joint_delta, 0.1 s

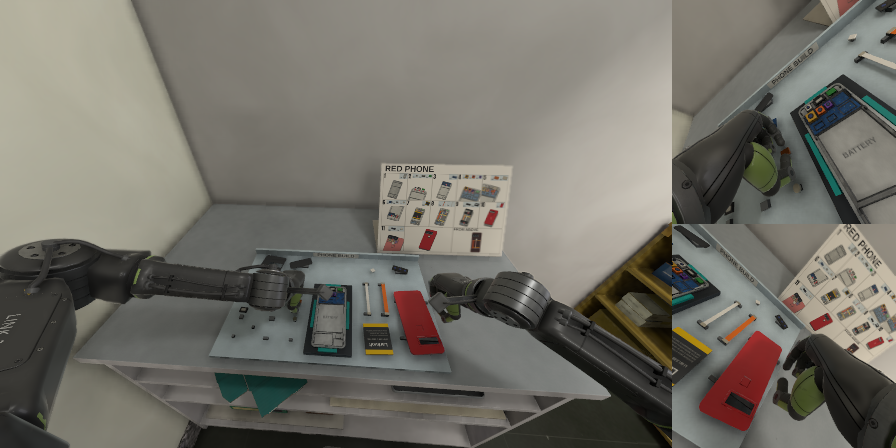R joints 34 56 -40 131 40 -82 48, 425 -214 71, 1 1 -100, 99 14 1, 5, tips 17 33 106, 18 61 108, 6 44 75, -10 40 66, -21 39 60. L joints 85 42 -109 120 36 -71 94, 455 133 14, 0 0 -100, -100 -1 0, 5, tips 18 -32 107, 18 -61 108, 7 -44 74, -10 -40 66, -22 -39 60. Torso joints 374. Base. Camera 109 6 556, 79 6 -61, 7 -100 0

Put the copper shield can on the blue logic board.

R500500500500500500500501t500500500i500500500m500500500l500500500 L500500500500500500500496t500495500i500505500m500501499r500500500l500500500 B500500500
